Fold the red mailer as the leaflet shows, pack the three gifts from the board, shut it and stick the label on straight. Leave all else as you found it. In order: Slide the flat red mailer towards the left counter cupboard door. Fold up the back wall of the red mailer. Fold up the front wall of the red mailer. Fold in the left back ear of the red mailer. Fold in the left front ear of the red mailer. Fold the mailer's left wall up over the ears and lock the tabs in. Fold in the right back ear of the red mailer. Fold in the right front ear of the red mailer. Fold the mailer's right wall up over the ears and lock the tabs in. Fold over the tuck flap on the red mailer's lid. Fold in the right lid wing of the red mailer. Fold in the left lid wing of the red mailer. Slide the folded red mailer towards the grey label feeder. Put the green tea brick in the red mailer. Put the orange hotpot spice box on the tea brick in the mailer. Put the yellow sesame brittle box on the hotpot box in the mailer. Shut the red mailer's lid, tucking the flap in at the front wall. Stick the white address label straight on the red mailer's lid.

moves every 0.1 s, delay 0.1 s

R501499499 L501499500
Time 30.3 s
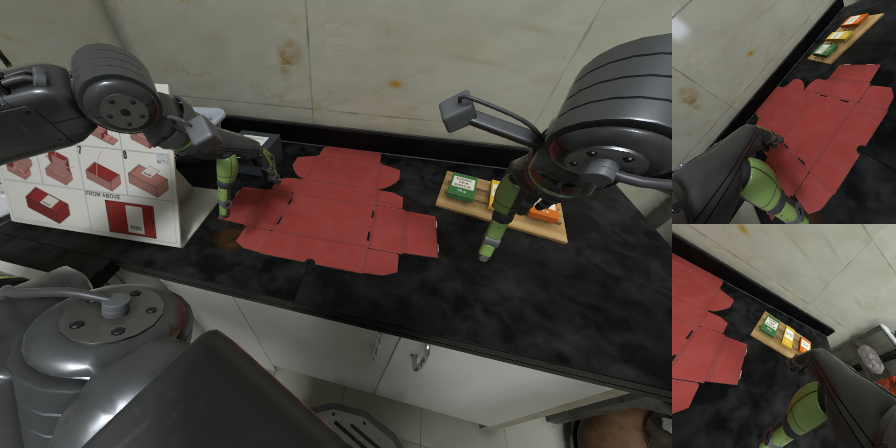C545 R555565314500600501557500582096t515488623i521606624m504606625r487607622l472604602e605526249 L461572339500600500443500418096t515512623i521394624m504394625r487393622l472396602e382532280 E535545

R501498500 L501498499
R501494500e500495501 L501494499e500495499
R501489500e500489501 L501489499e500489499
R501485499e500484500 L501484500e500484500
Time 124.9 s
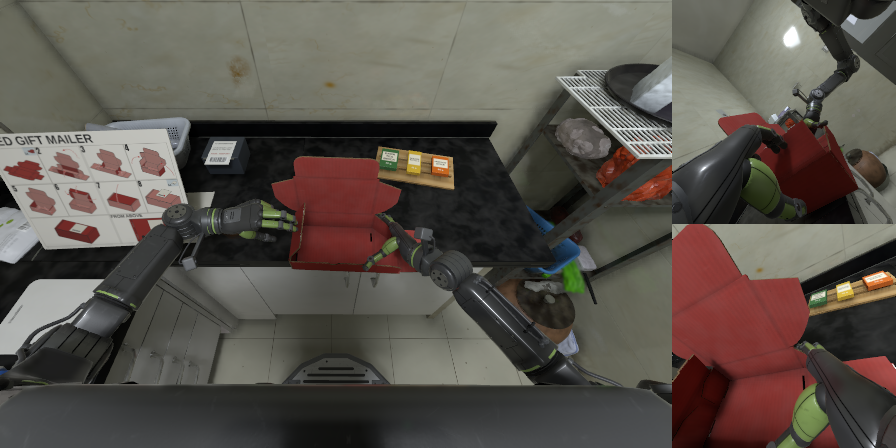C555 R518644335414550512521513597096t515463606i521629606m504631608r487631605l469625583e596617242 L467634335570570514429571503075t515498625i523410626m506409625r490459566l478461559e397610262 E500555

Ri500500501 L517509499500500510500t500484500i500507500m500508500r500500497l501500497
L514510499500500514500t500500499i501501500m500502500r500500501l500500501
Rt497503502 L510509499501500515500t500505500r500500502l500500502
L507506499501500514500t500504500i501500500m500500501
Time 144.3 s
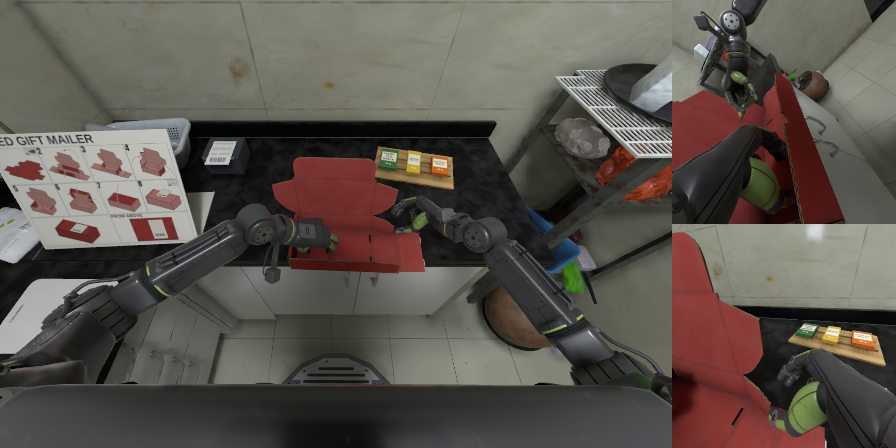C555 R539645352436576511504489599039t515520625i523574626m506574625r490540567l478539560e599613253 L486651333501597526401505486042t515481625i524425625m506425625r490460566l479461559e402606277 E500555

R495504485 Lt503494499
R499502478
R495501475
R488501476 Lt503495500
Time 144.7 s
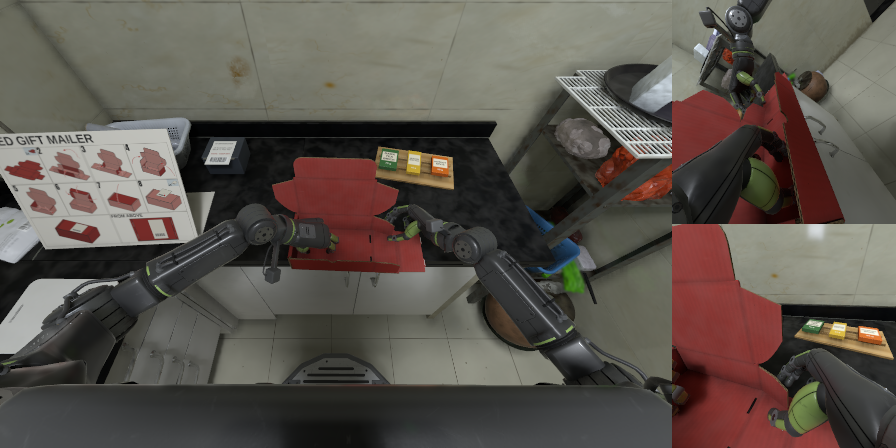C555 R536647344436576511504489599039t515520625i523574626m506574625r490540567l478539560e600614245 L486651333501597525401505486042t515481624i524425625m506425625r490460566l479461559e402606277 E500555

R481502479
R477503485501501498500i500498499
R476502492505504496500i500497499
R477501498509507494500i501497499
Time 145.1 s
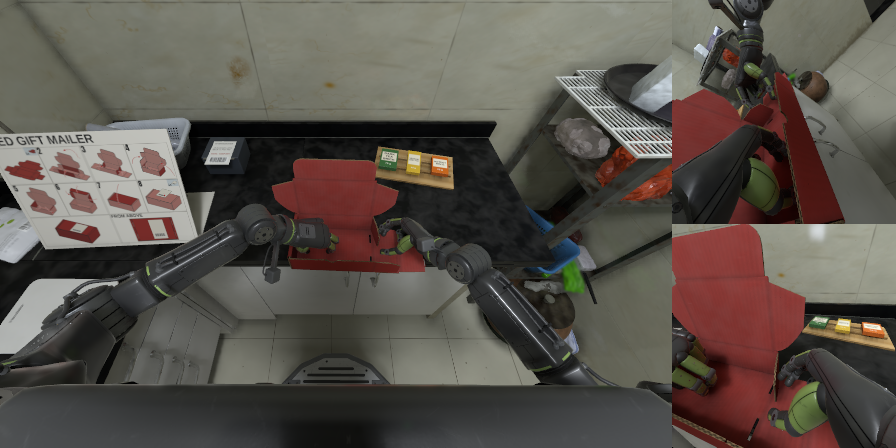C555 R528647336438577514506487599039t515520625i523575625m506574625r490540567l478539560e592620238 L486651333501597526401505486042t515482624i524425625m506425625r490460566l479461559e402606277 E500555

R478500502510509492500
R479500507509510493500
R479500513506510495500
R483500513504507496500i500501501e464508501
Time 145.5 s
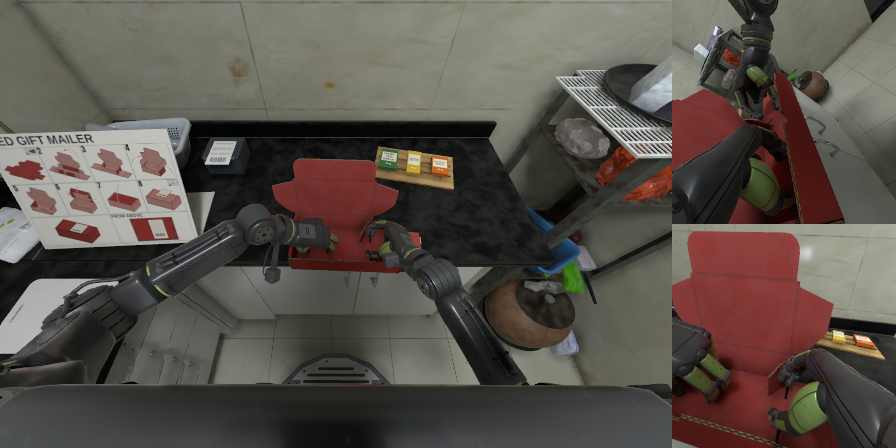C555 R519648338448580532517473595038t515520625i524572625m506574625r490540567l478539560e570628232 L486651334501597526401505486042t515481624i524425625m506425625r490460566l479461559e402606277 E500555

Re485502503
R505500499499498501500
R519501491496492504500i500501500
R530501490493488505500
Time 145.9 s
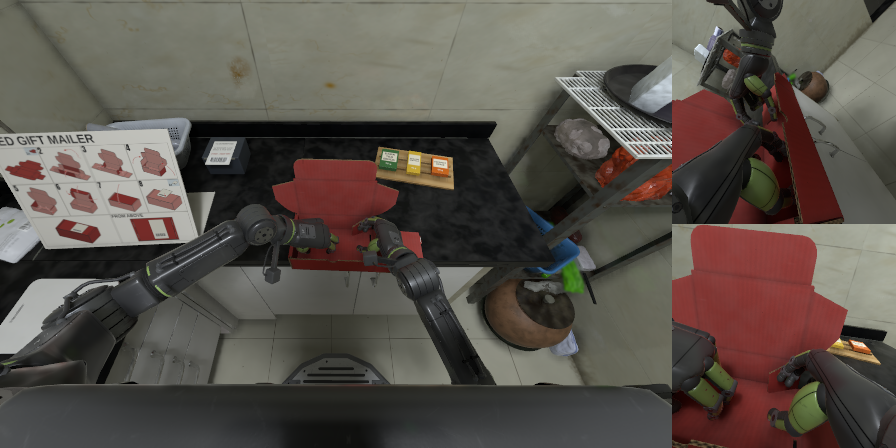C555 R518648339450580533518472594038t515520625i524572625m506574625r490540567l478539560e575627232 L486652333502597526401505486041t515481624i524425625m506425625r490460566l479461559e402606277 E500555

R537500495491487504500
R538497492493488502500t500489500i500512500m500511500 Lt503496501
R534495481498488501500t500482500i500518500m500518500
R529495472501487500500
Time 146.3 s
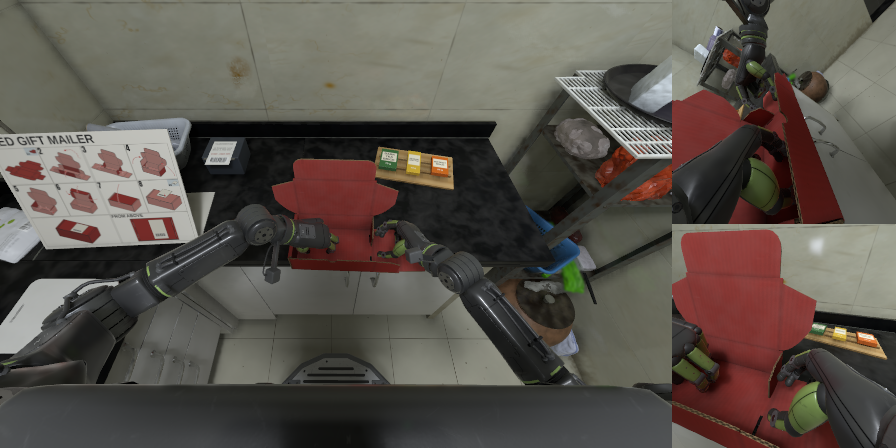C555 R533647334442580516502481598051t515514625i524580626m506580626r490540567l478539560e603613236 L486652333501597525401505486042t515482625i524425625m506425625r490460566l479461559e402606276 E500555

R526494469503487500500
R523495468503487500500t500495499
R518497466502487501500
R513498471502490501500t500499500 Lt504495500
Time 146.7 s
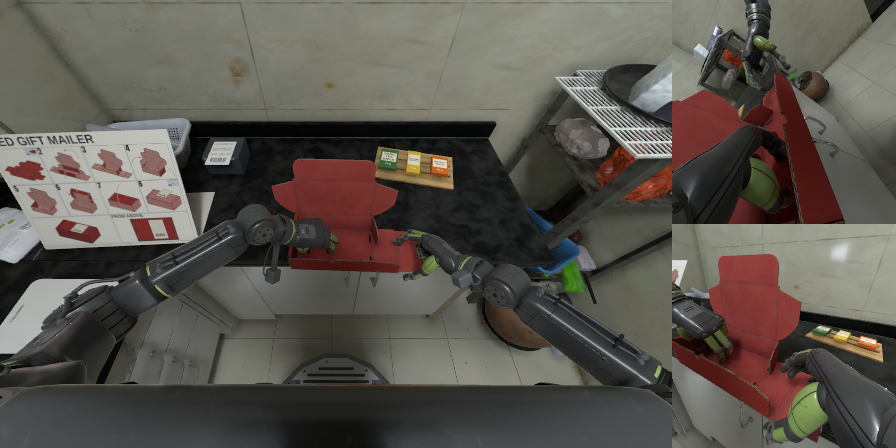C555 R543645319440579508482476596075t515502624i524591625m506592625r490540567l478539560e624586237 L486651334501597526401505486042t514482625i524425625m506425625r490460566l479461559e401606277 E500555

R510500481501494500500
R506501487500496499500t500501500 Lt504495499
R504500489500496500500
R499502485500496500500e503485508
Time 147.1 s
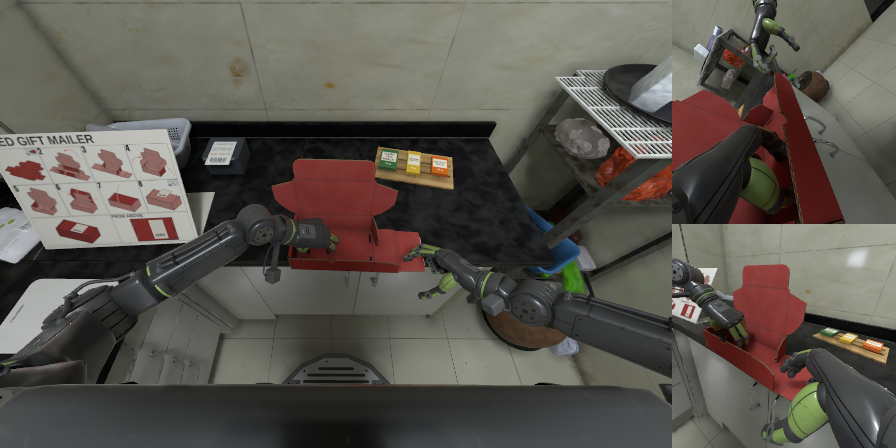C555 R548644311439579505474474593075t515501624i524591625m506592625r490540567l478539560e630570244 L486652333501597526401505486042t515482624i524425625m506425625r490460566l479461559e402606277 E500555

R490506480e500500498
R482510479e497515489
R479510489
R479507500500500500500 Lt504494500
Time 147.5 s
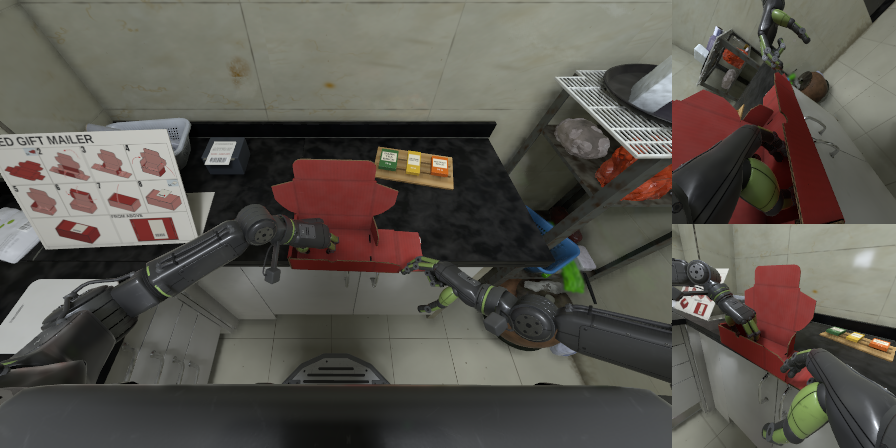C555 R543647302439579503471474592075t515502624i524591625m506592625r490540567l478539560e629574242 L486652333501597526401505486042t515482624i524425625m506425625r490460566l479461559e401606277 E500555

R485505507
R494503512
R500501518 Lt504494501
R501501524
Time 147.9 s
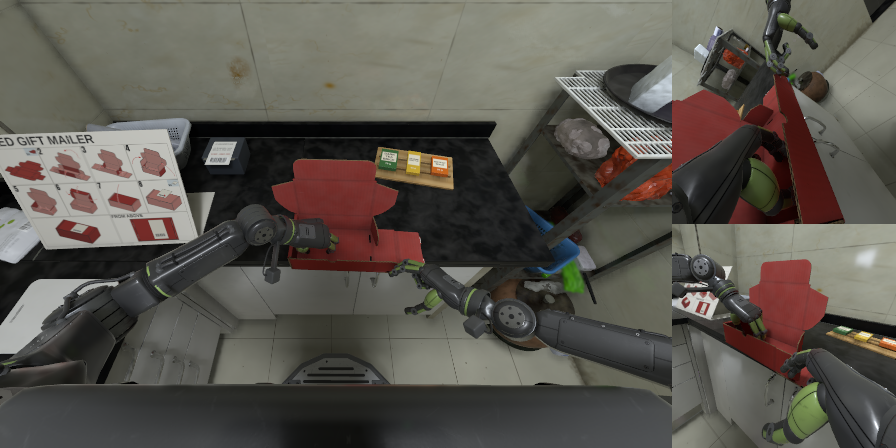C555 R538649306439579503471474592074t515502624i524591625m507591625r490540567l478539560e627578246 L486652333501597526401505486042t515482624i524425625m506425625r490460566l479461559e402606277 E500555

R497501527m500501500
R490501527
R484502523
R479502517m499502500
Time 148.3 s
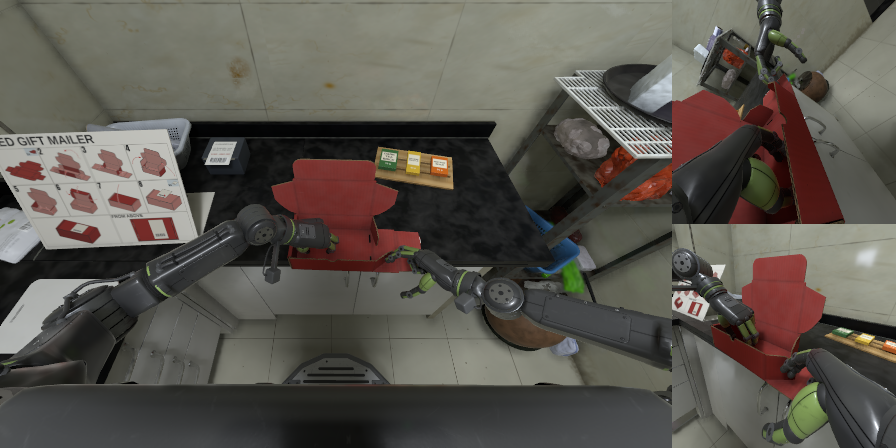C555 R535649316439579503471473592074t515502624i524590626m507592625r490540567l478539560e624580256 L486652333501597526401505486042t515482625i524425625m506425625r490460566l479461559e401606277 E500555

R476502510i500502500
R473501503i500503500m500500499
R473501494m500499500 Lt504494499
R475501486499500500500
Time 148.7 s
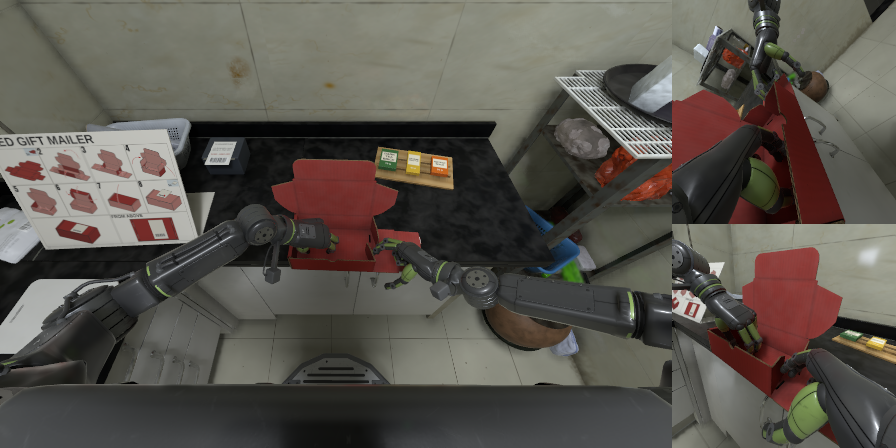C555 R525650319439579503471473592075t515502624i523592626m506592625r490540567l478539560e620581267 L486652333501597526401505486042t515482625i524425625m506425625r490460566l479461559e402606277 E500555

R482501486
R491500493
R504500503
R519499514
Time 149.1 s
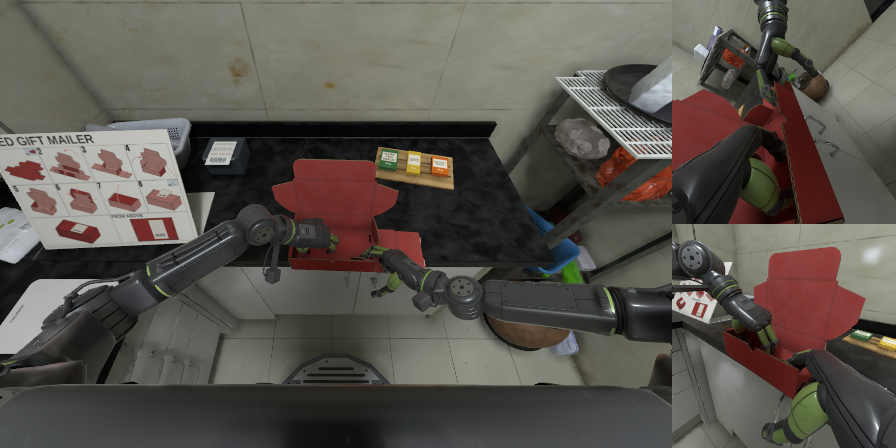C555 R519650315439579503471474592076t515502624i523593625m506592625r490540567l478539560e619582268 L486652333501597526401505486042t515481624i524425625m506425625r490460566l479461559e402606277 E500555

R530498516
R535498509500500500500i500499500
R534495501 Lt504495501
R531490497i500499500
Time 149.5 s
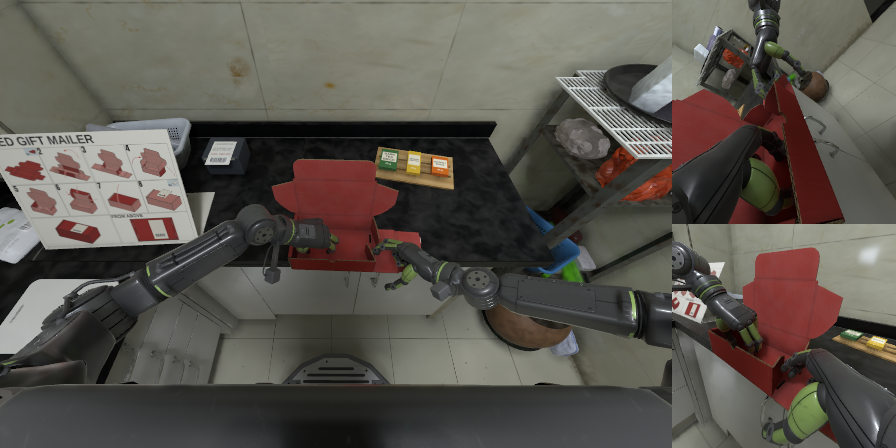C555 R532649319439579503471474592075t515502624i524593625m506592625r490540567l478539560e624579259 L486652333501597525401505486042t515481624i524425625m506425625r490460566l479461559e402606276 E500555

R527487495
R525487495
R524488495500499500500
R520490497
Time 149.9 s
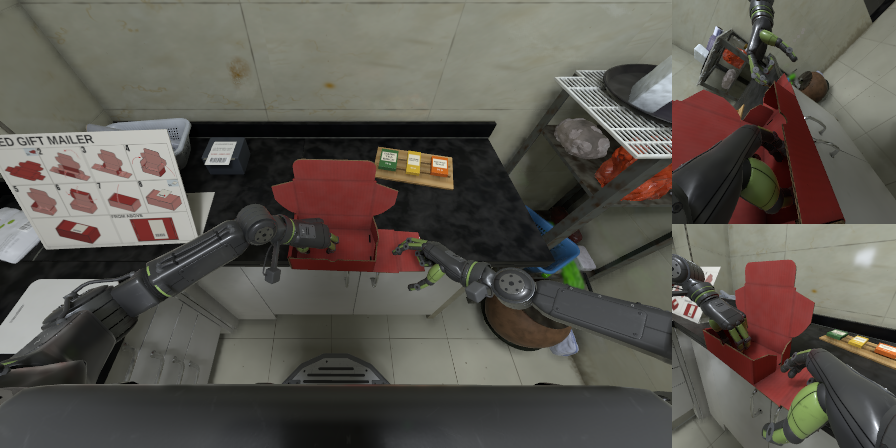C555 R544644316439579503471474592075t515502624i524592625m506592625r490540567l478539560e627578244 L486652333501597526401505486042t515482625i524425625m506425625r490460566l479461559e402606277 E500555

R511494499 Lt504494500
hold
hold
Lt504494499
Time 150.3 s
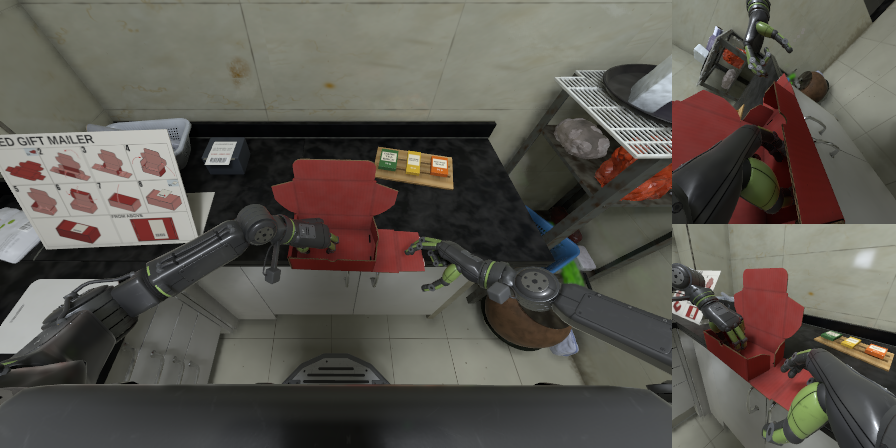C555 R549642315439579503471474592075t515502624i524592625m506592625r490540567l478539560e628577240 L486652333501597526401505486042t515481625i524425625m506425625r490460566l479461559e402606277 E500555

hold
R499500502
hold
R499500502
hold
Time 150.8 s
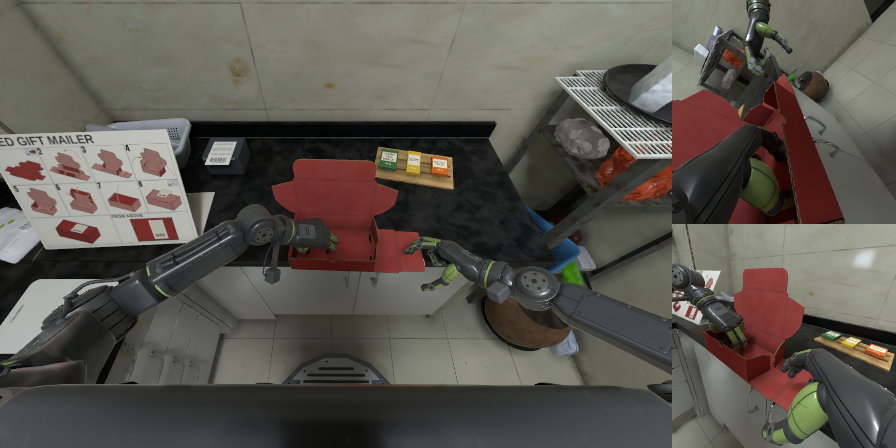C555 R548642316439579503471474592075t515502624i524592625m506592625r490540567l478539560e628578240 L486652333501597526401505486042t515482624i524425625m506425625r490460566l479461559e402606277 E500555

Lt504494500
hold
R499500499502501499500
R500503494508504496500
R502505490512507494500 Lt504494501
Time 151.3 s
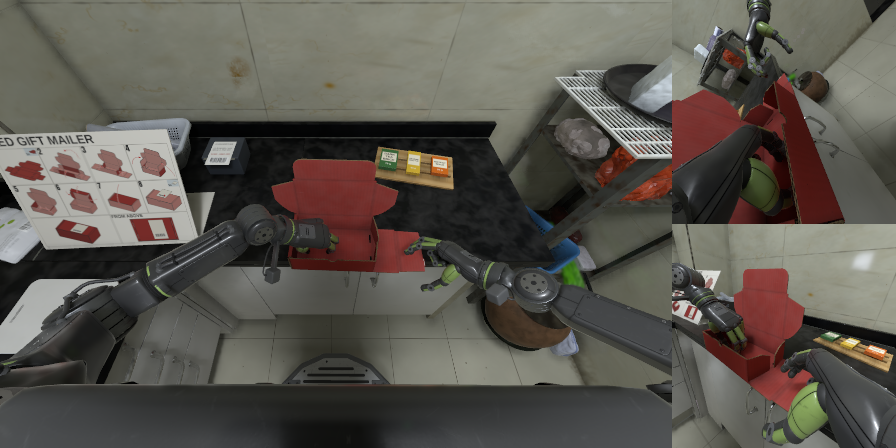C555 R549643315441580509472470591075t515502624i524592625m506592625r490540567l478539560e628578238 L486652333501597526401505486042t515482624i524425625m506425625r490460566l479461559e401606276 E500555

R501505489513508494500
R501506490513508494500e491517469
R500507491513508493500e487522465
R500508490514508493500e482524463
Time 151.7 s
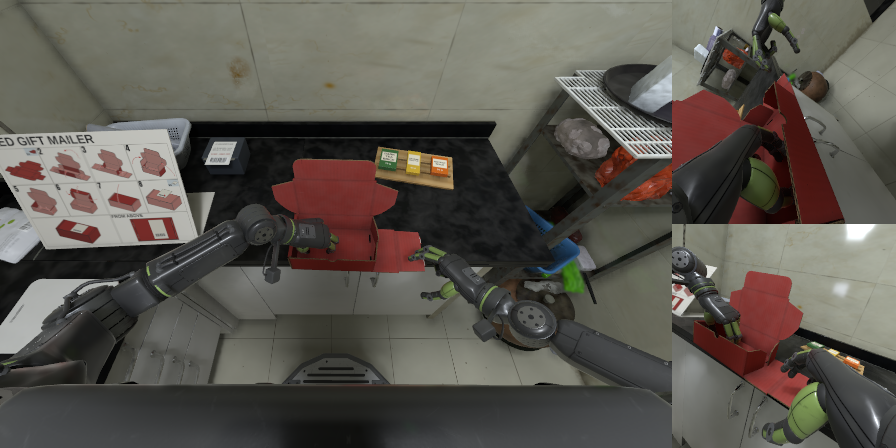C555 R550645310451582531479455587075t515502624i524592625m506592625r490540567l478539560e624584225 L486651334501597526401505486042t515482625i524425625m506425625r490460566l479461559e401606277 E500555

R499509491514508494500e477526462
R498510492513508494500e475525465
R497511492513508493500 Lt505494499
R497512492513508493500
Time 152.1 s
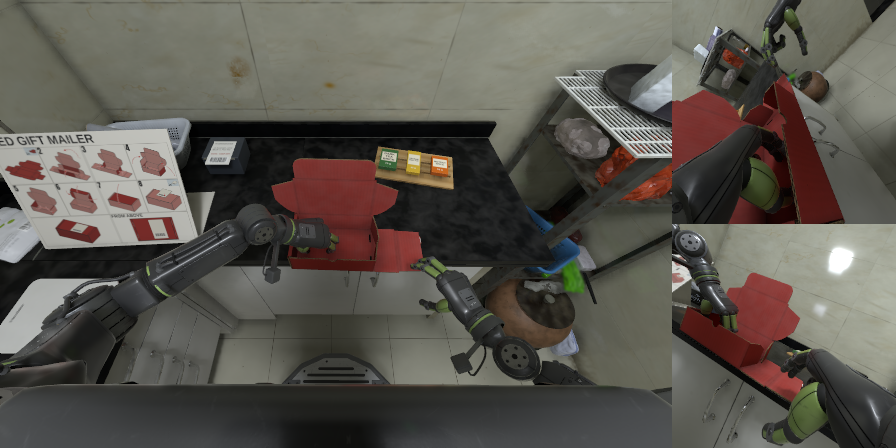C555 R550649307465577553484439578075t515502624i524592625m506592625r490540567l478539560e614594211 L486651334501597526401505486041t515481625i524425625m506425625r490460566l479461559e402606277 E500555

R497512492513508494500 Lt505495499
R497511492513508494500
R497511493513508493500 Lt505495500
R498515495512507494500
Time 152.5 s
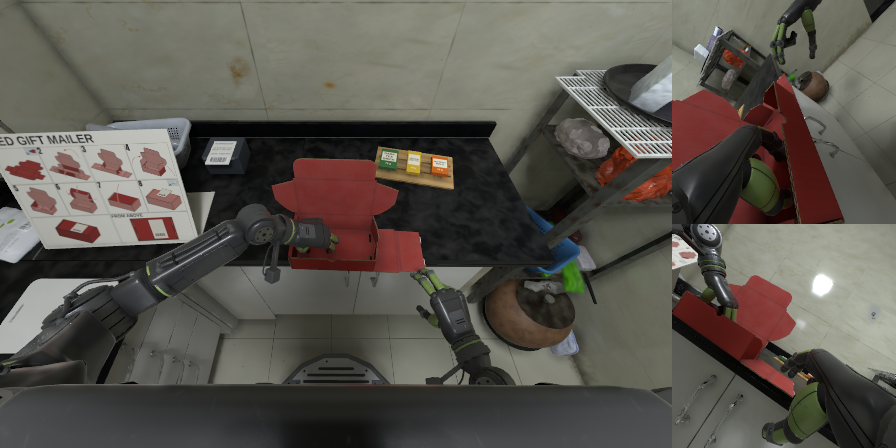C555 R549654303479568571486426566075t515502624i524592625m506592625r490540567l478539560e607600206 L486651334502597526401505486042t515481624i524425625m506425625r490460566l479461559e402606277 E500555

R499524501509504498500
R500531505506501500500
R500532508505500501500
R501528509504500501500
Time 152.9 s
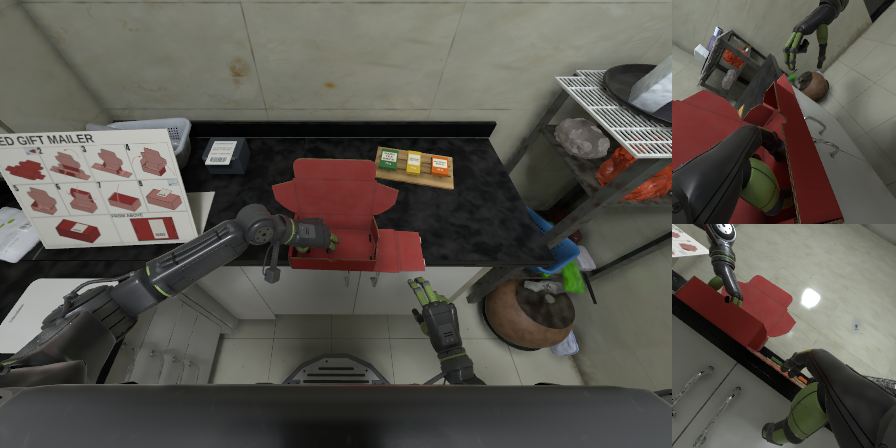C555 R549665304483559579487419558075t515502624i524592625m506592625r490540567l478539560e600609210 L486651334502597526401505486042t515481624i524425625m506425625r490460566l479461559e402606277 E500555

R501518513 Lt505495501
R501509518500500500500
R501503526500500500500
R501501527
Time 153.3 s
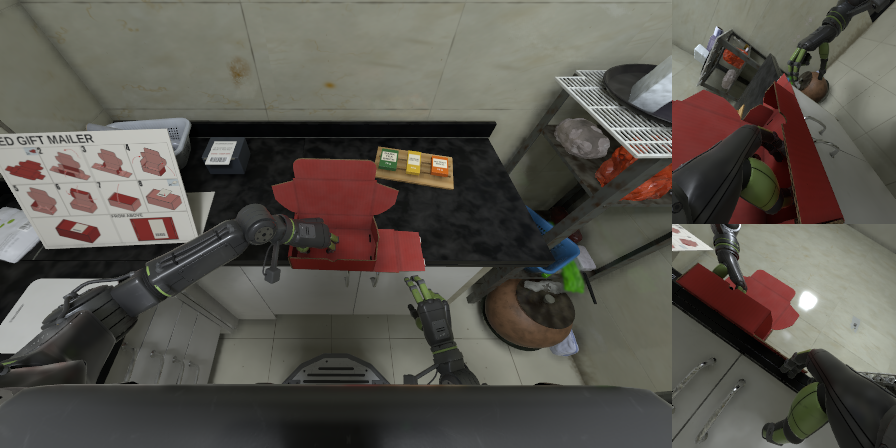C555 R549670312482557580488418555075t515502624i524592625m506592625r490540567l478539560e597613217 L486651334501597526401505486041t515481625i524425625m506425625r490460566l479461559e402606277 E500555

R501500517
Rm501501500
hold
hold
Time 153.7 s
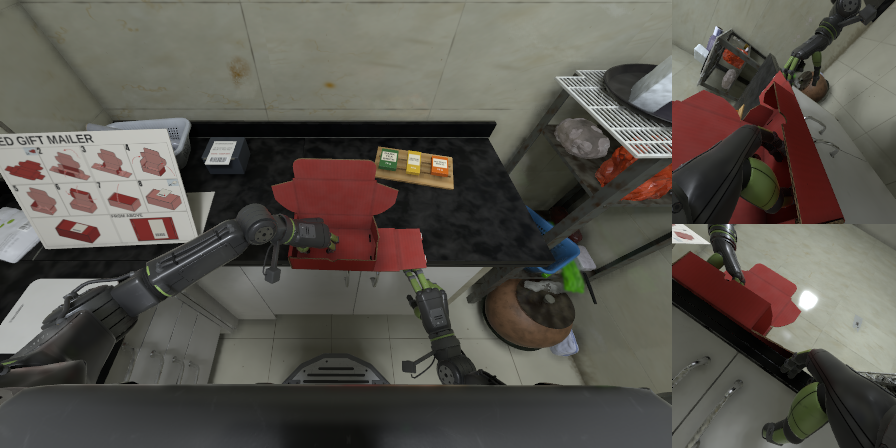C555 R550670315482557580488418555075t515502624i524592625m507591625r490540567l478539560e597614219 L486651334501597526401505486042t515481625i524425625m506425625r490460566l479461559e402606277 E500555

R501484501500492500500e521486507
R501468502500484500500m500501500e539472513
R501463505499481500500e542467518 Lt505496500
R500465508499481500500m499502500e537467523
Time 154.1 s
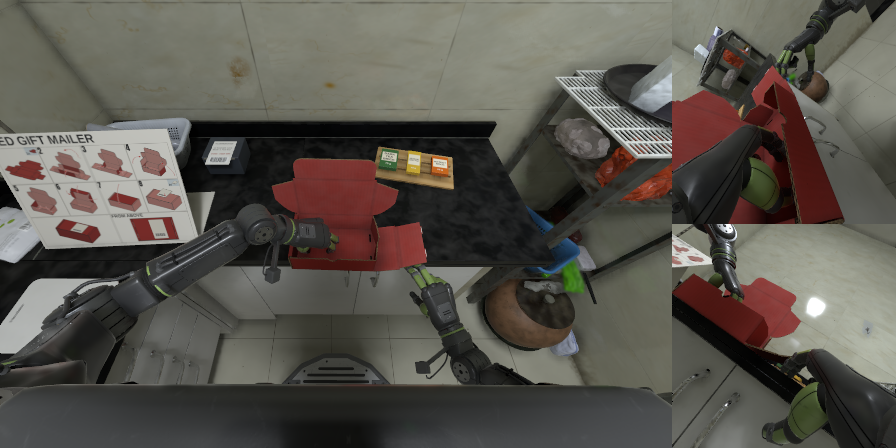C555 R549660316468557576478418552075t515502624i524592625m507591625r490540567l478539560e609605223 L486651334501597526401505486041t515481625i524425625m506425625r490460566l479461559e402606277 E500555

R499471510499481499500 Lt505496499
R498477512499481499500
R497481513498481499500
R496481514498481499500m500499500
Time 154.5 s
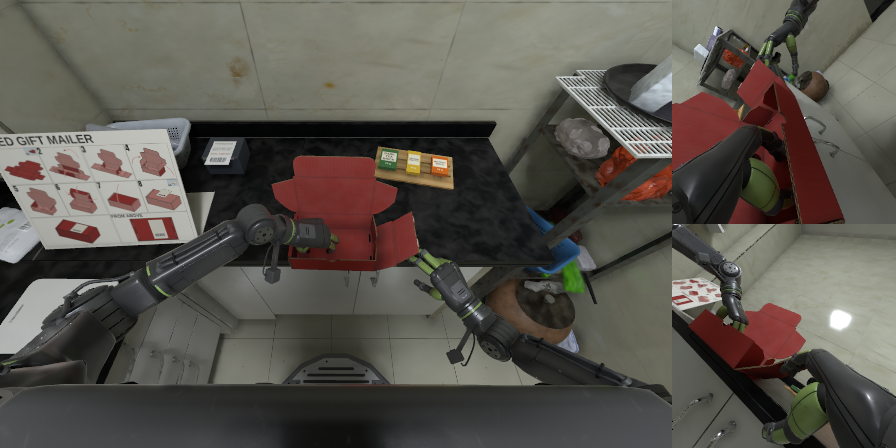C555 R548649320449559563463419545075t515502624i524591626m506593625r490540567l478539560e620593236 L486651333501597526401505486042t515482624i524425625m506425625r490460566l479461559e401606277 E500555

R495482514498481498500i500502500
R493484514498481498500
R491485514498481498500i500503499
R490485514498481498500 Lt505495501
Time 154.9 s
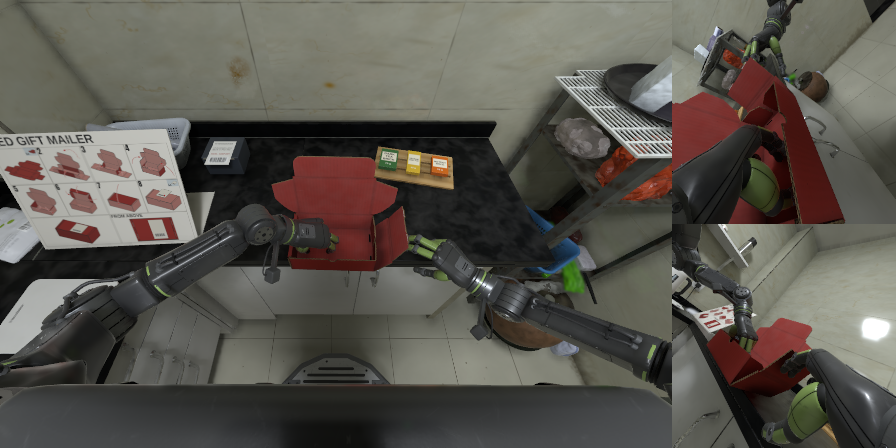C555 R545642325435562545449421534074t515502624i523590626m506592625r490540567l478539560e623586249 L486651333502597526401505486042t515482624i524425625m506425625r490460566l479461559e401606277 E500555

R488485514498481497500i501504499
R486486514498481497500
R484487515498481497500 Lt505494500
R484487514499482497500
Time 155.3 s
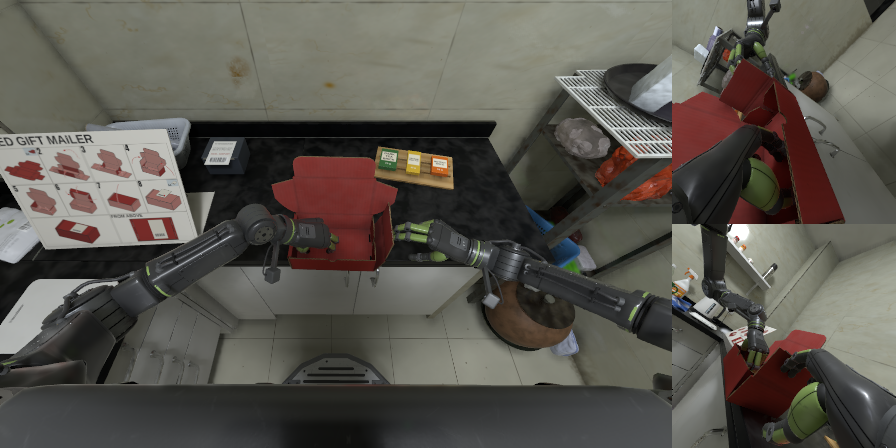C555 R539636330428565524438424520075t515502624i524592625m506592625r490540567l478539560e620584262 L486651333501597526401505486042t515482624i524425625m506425625r490460566l479461559e401606277 E500555

R489488511505487494500i500502500
R494491508510492493500
R497495504508496495500
Ri500501500
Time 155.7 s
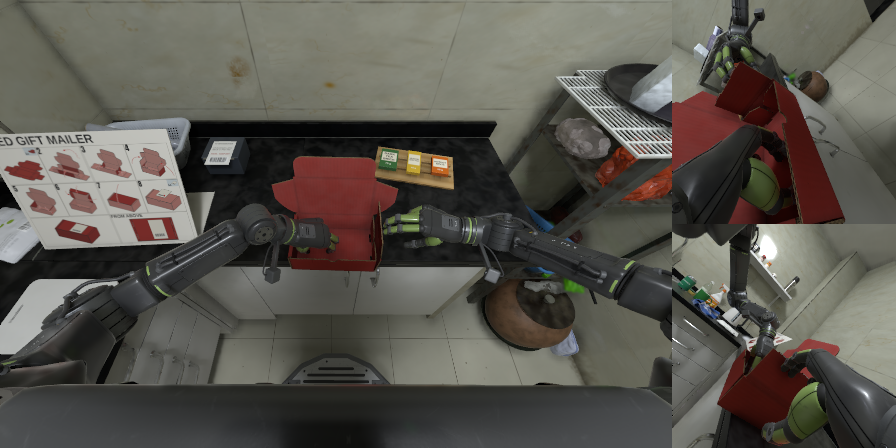C555 R536633333431569520430429503076t515502624i524593625m506592625r490540567l478539560e619582268 L486651333501597526401505486041t515481624i524425625m506425625r490460566l479461559e402606277 E500555

Ri500500501
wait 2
Ri500499500
Lt504495501
R499500500
Ri500500499
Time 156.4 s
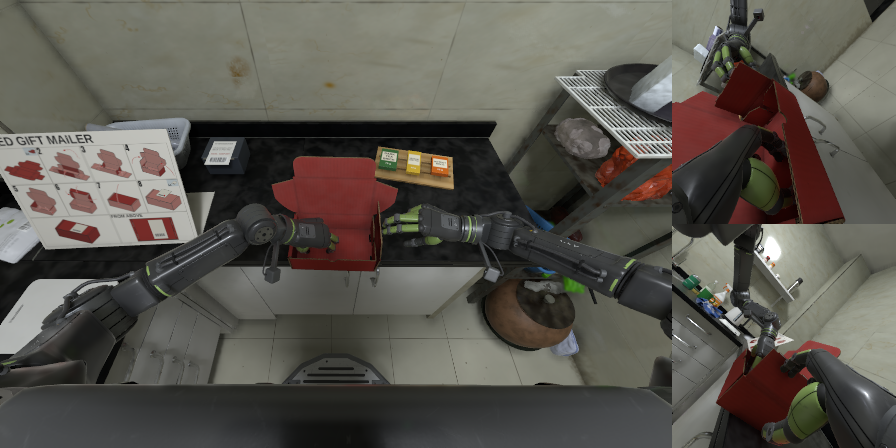C555 R536633333431569520430429503075t515502624i524592626m506592625r490540567l478539560e619582268 L486651333501597526401505486042t515481625i524425625m506425625r490460566l479461559e402606277 E500555

hold
Lt504495500
L498512499
R494500502 Lt504495499
R485501503500499500500
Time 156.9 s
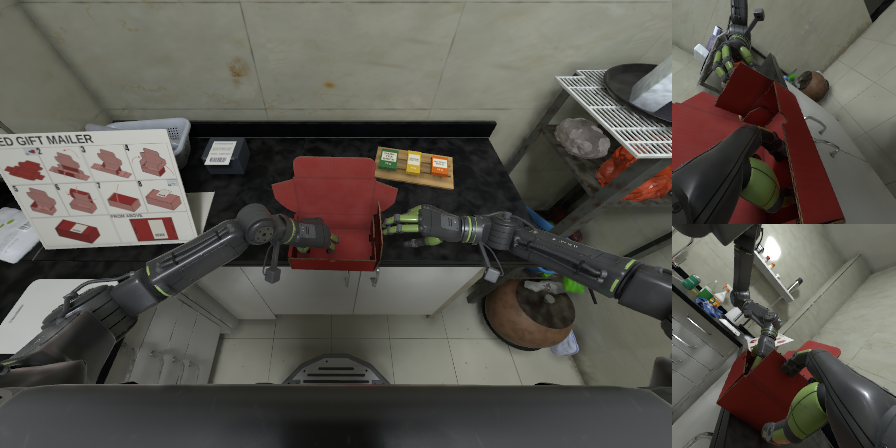C555 R536633333431569520430429503075t515502624i524592625m506592625r490540567l478539560e619582269 L486651333501597526401505486042t515481625i524425625m506425625r490460566l479461559e401606277 E500555

R479502504
R477502505
R477504504500500498500t500501500i499499501m500499500
R479507503500500495500
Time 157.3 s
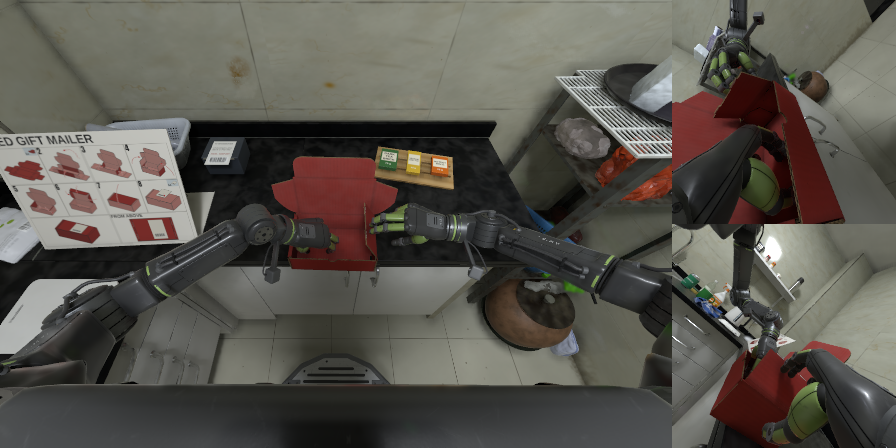C555 R526634334431570520429430502074t515502624i524590625m506592625r490540567l478539560e615585273 L486651333501597526401505486042t515482624i524425625m506425625r490460566l479461559e401606277 E500555

R482509502499500491500m500499500
R485511501499500487500
R489510500500500485500t500503500i501501500m500499500r500500499
R492507500500500486500t500510501i501498500m500496500r500500498l501500498
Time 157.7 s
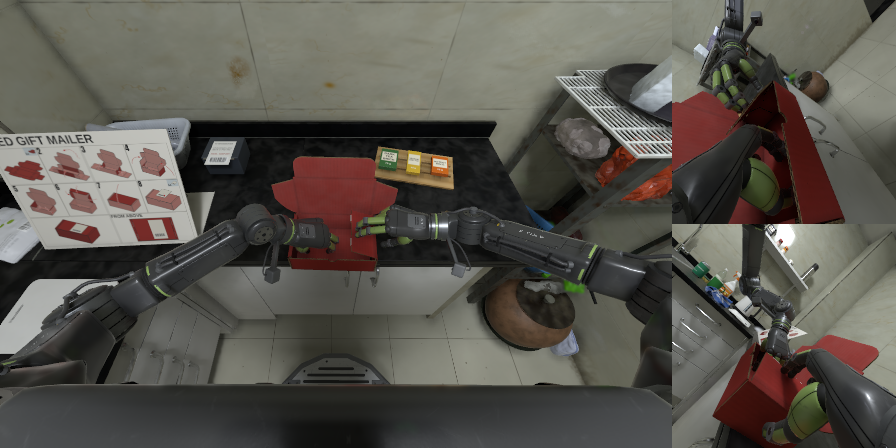C555 R521638334444580519418442502072t515503624i523591626m506591625r490540566l478539560e613582278 L486651333501597526401505486042t515481624i524425625m506425625r490460566l479461559e402606276 E500555

R494505500499500488500t500515500i500494500m500493499r500500497l501500497
R495504500499500488500t501520499i500490500m500490499r500500497
R495504501499500488500t500514498i500490500m500492499r500500497l501500497e495475519 Lt504496501
R496504501499500488500m500494500r500500497
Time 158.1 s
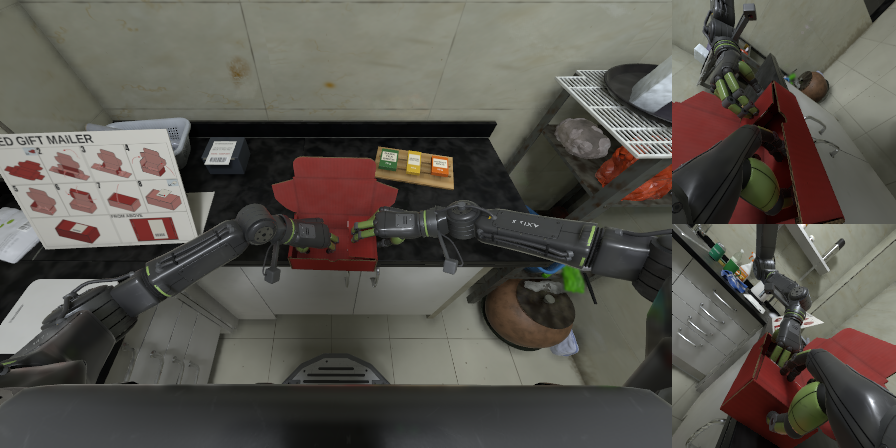C555 R519641335459589519409458503050t515517624i523584626m506581624r490540563l479539557e612573285 L486652333501597526401505486042t515481624i524425625m506425625r490460566l479461559e401606276 E500555

R496504500500500487500t500501500i500498500m500500501r500500497l500500498
R496505500500500487500t500498500i500501499m500502500r500501498l500501498
R497505500499500487500t501503500i500496500m500499500l500501499 Lt504495500
R498505500499500488500t501506500i500495500m500495500
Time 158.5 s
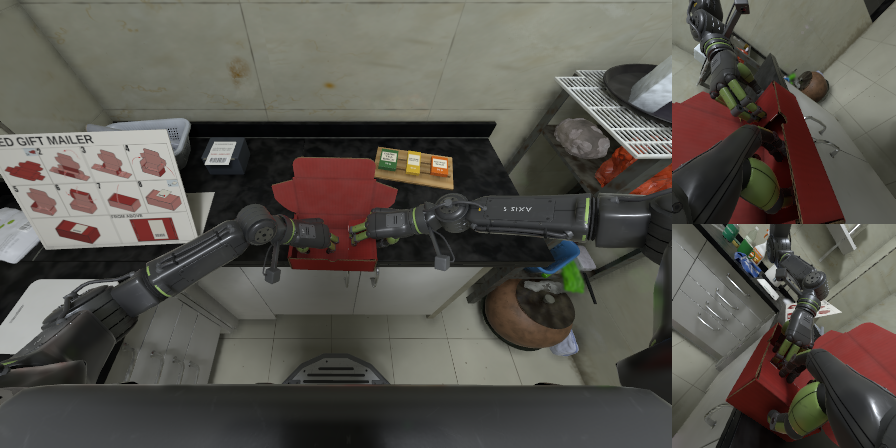C555 R519643335477595518403476503048t515518624i523582625m506581625r490540560l479540554e607561294 L486652333501597526401505486042t515481625i524425626m506425625r490460566l479461559e402606277 E500555

R500504500499500489500r500501501l500500501
R501505500499500490500t501506500i500496500m500496500
R501504500499500492500t501506499i500496499m500496499
Ri500495499m500495499 Lt503496500
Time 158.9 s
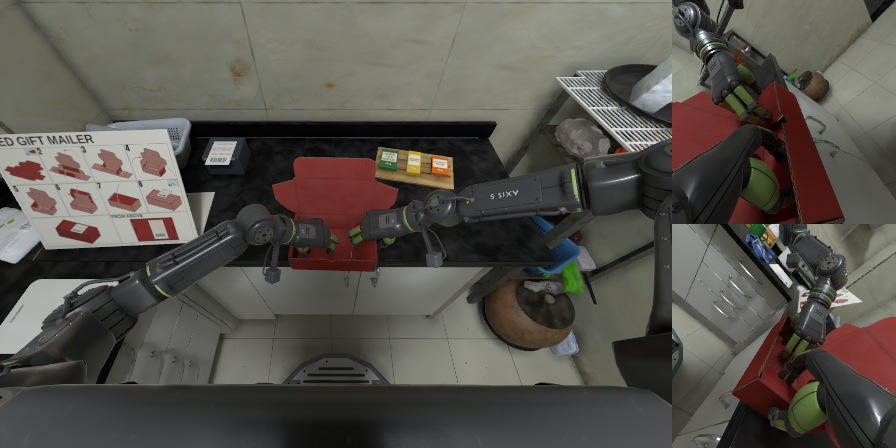C555 R520644335490598518401490504040t515522624i523578625m506577625r490541561l478540555e599549302 L486652333501597526401505486041t515481624i524425626m506425625r490460566l479461559e402606276 E500555

R500501500500500498500t500504499
Rr500500499l500500499 Lt503497500
Ri500497500r500501498
Rt500502500i500498500
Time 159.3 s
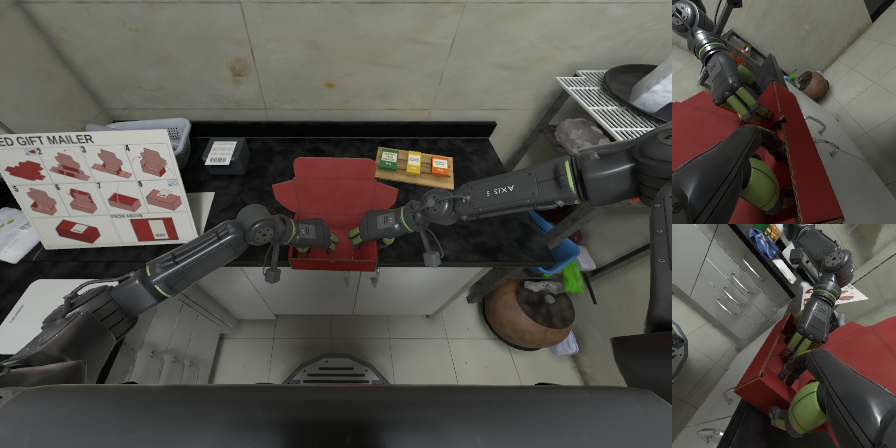C555 R520644334492598518400491504038t515523624i523576625m506575625r490541560l478540554e597548302 L486652333501597525401505486041t515481624i524425626m506425625r490460566l479461559e402606276 E500555

R499501501500499498500t501504499i500497500m500496499
R499503501499499493500r500499501
R500505501499500490500t501505499r500499502l501500501
R500505501500501491500l501500502
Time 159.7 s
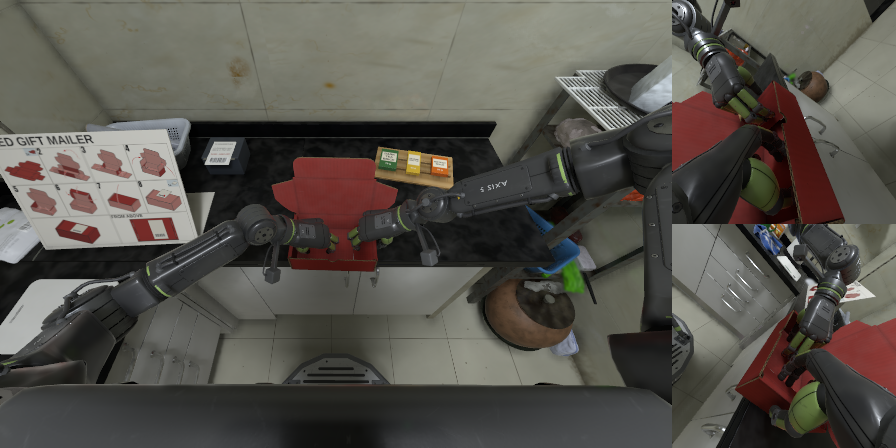C555 R520645335500599517400499503034t515524623i523574625m506573624r490541560l478540554e590542306 L486652333501597526401505486042t515481624i524425625m506425625r490460566l479461559e402606276 E500555

R500504501500500492500t500504500i500498500r500500502e477486509
R500503500499499492500t500505500i500498500m500498501e484494506 Lt503497501
R500503500499500492500t500506499i500497500m500497500e490499504
R500503501500501491500t500508499i500496500m500496500e490499504
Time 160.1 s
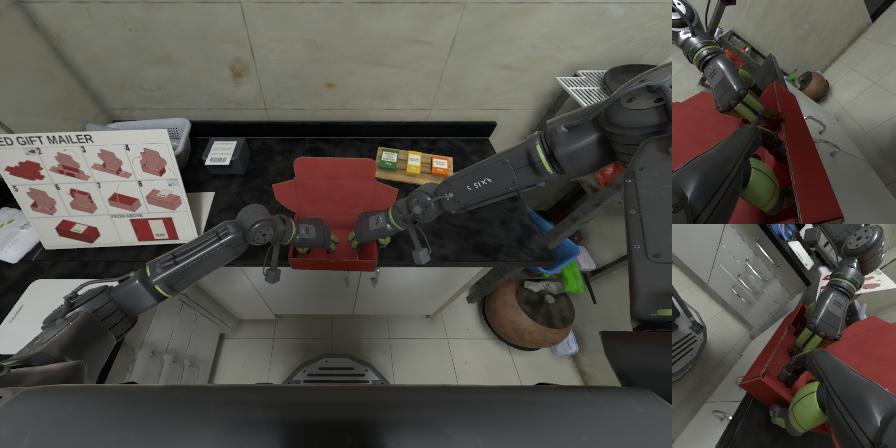C555 R520646335511598517401511503030t515526624i523572625m506571624r490541562l479540556e583538309 L486651333501597525401505486042t515481624i524425625m506425625r490460566l479461559e402606276 E500555

R500503502500501491500t501509498i500496499m500496499
R499503502500500489500t501509498i500496499m500495499r500500499e476492507 Lt503497500
R499504502499500486500t501510498i500496500m500495499l500500499e474494507
R500503502500500488500t501511497i500496500e482499505
